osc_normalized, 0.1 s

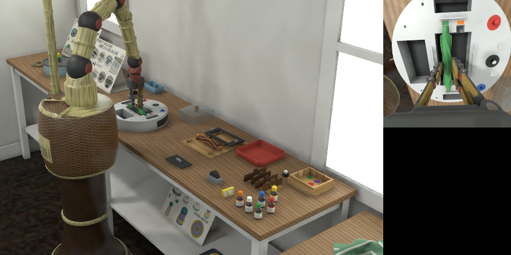R 462 231 94, 1 -1 -100, 100 6 1, 28. Base. Camera -974 -2539 1400, 50 76 -42, 84 -55 0

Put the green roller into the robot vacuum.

[0.001, 0.001, -0.016, 0.000, 0.000, 0.000, 0.75, 0.000, 0.000, 0.000]
